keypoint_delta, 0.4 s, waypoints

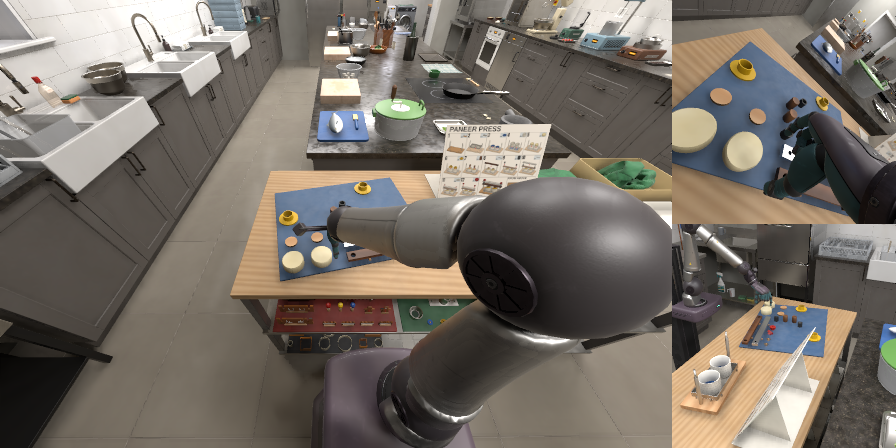R -4 561 430, 1 100 0, -8 0 100, 54, tips 15 -1 124, 15 94 125, 6 43 74, -10 40 66, -22 39 60. Base. Head 0 48. Camera 1510, 0 74 67, 100 0 0

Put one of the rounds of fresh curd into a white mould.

R454530492502500505496500495t500500500i500500500m500500500r500500500l500500500 B500500500
